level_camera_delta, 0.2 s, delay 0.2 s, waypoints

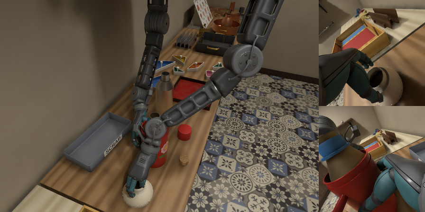R -19 693 635, 63 47 -61, -70 -1 -72, 96, tips 15 -13 122, 21 103 125, 4 101 126, -12 97 123. L -58 725 452, -1 100 0, 45 1 89, 79, tips 15 0 125, 24 -93 126, 6 -95 125, -10 -41 62. Base. Camera 802, 2 63 78, 100 -3 0

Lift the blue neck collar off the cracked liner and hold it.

R500500499500500501490t499546501i500467504m500477500r501495500 L510420520500501499499t500499500i500499500m500502500r500500504 B500500500
